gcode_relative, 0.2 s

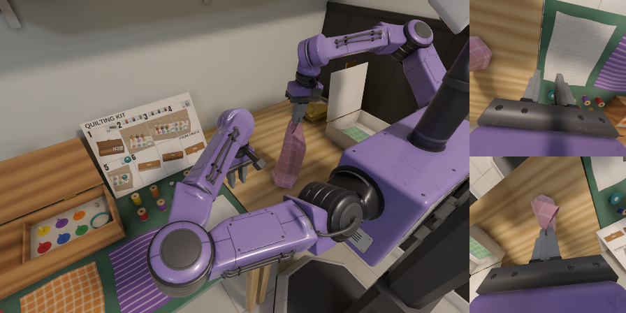R 382 29 293, 2 6 -100, 32 94 6, 2. L 347 287 180, 0 0 -100, -1 100 0, 29. Base. Camera -65 541 717, 64 -38 -67, -53 -85 -2

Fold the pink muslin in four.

T1 G91 G1 X-0.1 Y-12.2 Z-7.8 A1.0 B-0.4 C1.2 S3.0
